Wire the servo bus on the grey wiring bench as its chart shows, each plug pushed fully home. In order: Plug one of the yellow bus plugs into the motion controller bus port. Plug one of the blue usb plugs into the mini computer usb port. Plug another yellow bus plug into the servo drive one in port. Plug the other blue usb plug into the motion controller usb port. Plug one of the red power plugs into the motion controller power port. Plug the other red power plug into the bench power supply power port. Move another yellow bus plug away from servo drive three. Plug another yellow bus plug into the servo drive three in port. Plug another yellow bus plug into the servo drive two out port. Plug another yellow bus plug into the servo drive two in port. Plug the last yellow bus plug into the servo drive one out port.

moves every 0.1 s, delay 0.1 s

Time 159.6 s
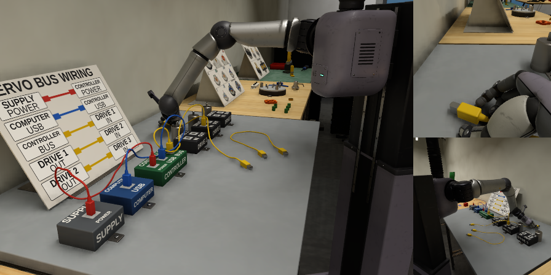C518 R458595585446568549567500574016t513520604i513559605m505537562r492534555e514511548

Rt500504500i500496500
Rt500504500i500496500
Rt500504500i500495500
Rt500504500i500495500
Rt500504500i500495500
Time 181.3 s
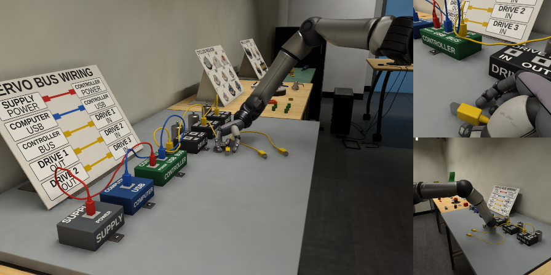C518 R515595507498568427400500502016t513519604i513560605m506536562r491534555e583508533

Rt499497501
Rt499501501i500499501
Rt499504500i500496500
Rt499505500i500495500
Rt498506500i499494500
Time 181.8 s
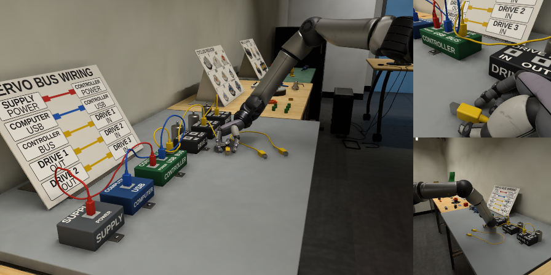C518 R515595507498568427400500502013t514521605i513558606m505536562r492534556e583508533

Rt498505500i499495500
Rt499505500i500494500
Rt499506500i501493500
Rt499506499i501493499
Rt499506498i501493498r500500499
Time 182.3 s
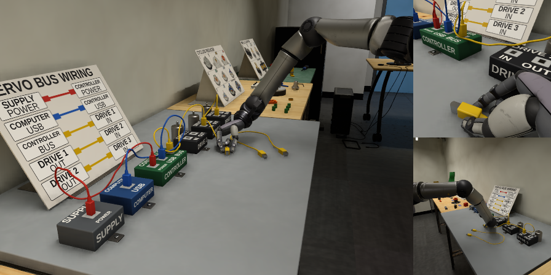C518 R515595507498568427400499502004t514527605i513551606m505536562r492534556e583508533

Rt500516494i502484494m501500499r500500498
Rt501524490i504476489m501500497r500500497
Rt502527489i505474488
Rt502526489m500500497r500500498
Rm500500497r500500498
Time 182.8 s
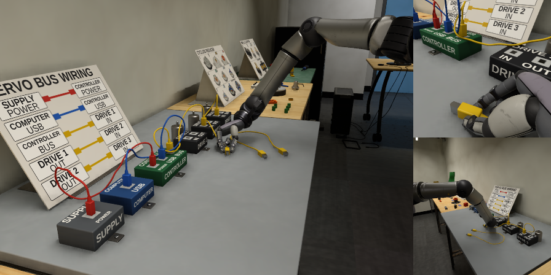C518 R515595507498568427400499502001t514529605i513549606m506536559r492534553e583508533

Rr500500498
hold
Rm500500497r500500498
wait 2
R501489500t502525489m500501498r500501498
R500479500501499500500e509486505
R498471499505496500500t501522491i504478490r500501498e507477502
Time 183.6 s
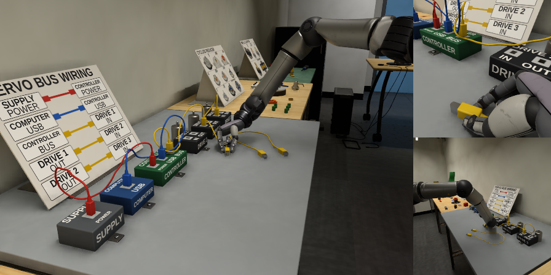C518 R515594507498569427400500502002t514529605i513549606m506537553r492535549e584506533

R498472499511491500500t501519493i504481492e501472496
R497471498517486501500t501521491i504478490r500501499
R497470498522482502500t502524490i505476489
R497468498524480503500
R497468498525480505500e488456471
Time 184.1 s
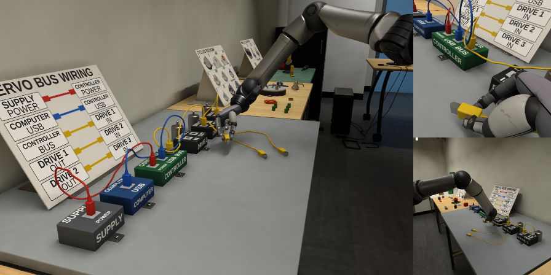C518 R514584508506580440401499488002t513529605i513549606m506537553r492536547e583495531

R497468499525480506500e490458468
R497468499525480508500e492460467
R495469501524479509500
R494470502523479511500e498470473
R492473505523479512500t501521492i504479491e500476478
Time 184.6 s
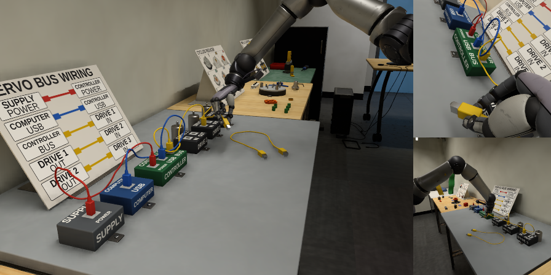C518 R513571509510596475409499460002t513529605i513549606m506537553r492536547e580477518

R489476508522479513500t501515495i503485494e500481481
R486482510521480515500t500512496i502487496e500489488
R483488513520480516500
R482495515519480517500e501504505
R481499515518479518500e502510513
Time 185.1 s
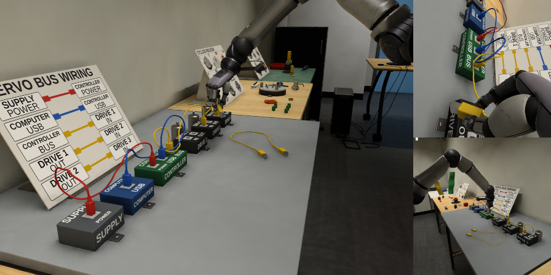C518 R507562513493599508425500434002t513529605i513550606m506537553r492536547e580470511

R481505515517480520500
R481510513515480521500
R482514511514480521500t501515495i503484494e506530531
R483517509512480521500t501517494i503482493e506535530
R485516506510482520500t502519493i504480491e505536527
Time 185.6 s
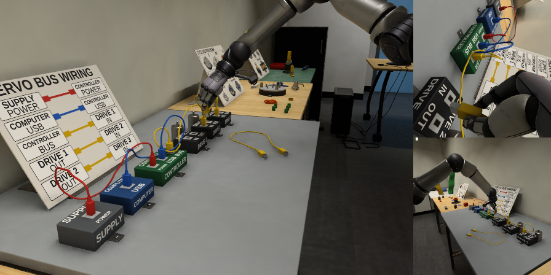C518 R498564520461589524448500414002t513529605i513550606m506537553r492536547e582478520

R487516505508485518500t501521491i504478490e504535523
R487516505506489513500t502524490i505476489
R487516505504493509500t502525490
R490512504t502521492i504479491
Rt501515495i503485494
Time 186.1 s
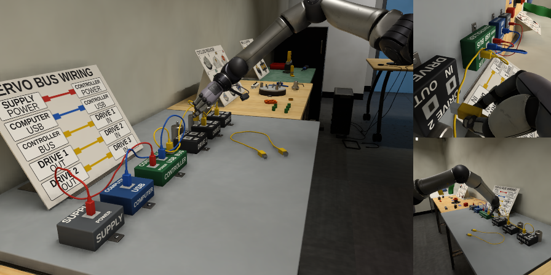C518 R490572523436574522468500405002t513529605i513549606m506537553r492536547e581493528

R499501500t500512496i502487495
hold
hold
hold
R500500499
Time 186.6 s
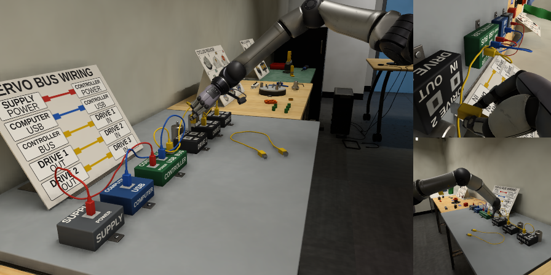C518 R489573524435573522468500405002t513529605i513550606m506537553r492536547e581494528

R499502500500499499500
R499504500500499498500
R499506499500498498500
R499506499500498498500
R499506500500498498500
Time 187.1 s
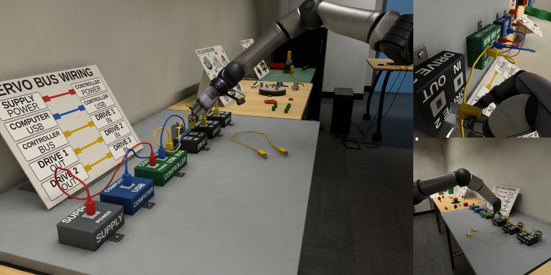C518 R488575524436574521469501405002t513529605i513550606m506537553r492536547e579494527

R499505500500499498500
R499506500500499498500
R499506499
R500506499
R501506499
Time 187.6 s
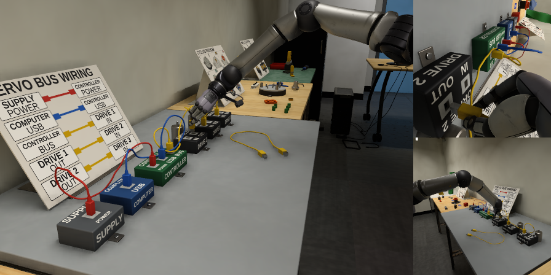C518 R488578524438576520471501404002t513529605i513550606m506537553r492536547e576496525

R501506500
R501506500500501500500
R501507501500503499500t503515495i503484494
R501507502500503499500t504517494i504481493
R501507502t504519493i504479492
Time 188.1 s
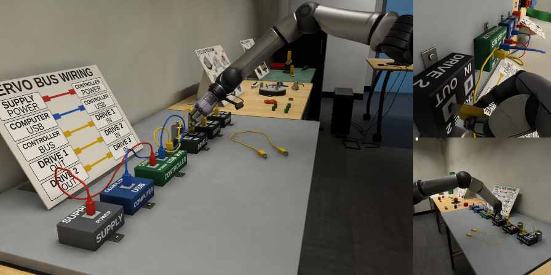C518 R488579524438576520470501405002t512529605i514550606m506537553r492536547e576498525

R500500500500498500500t503522491i500477489
Ri497479490
R499497499
hold
hold
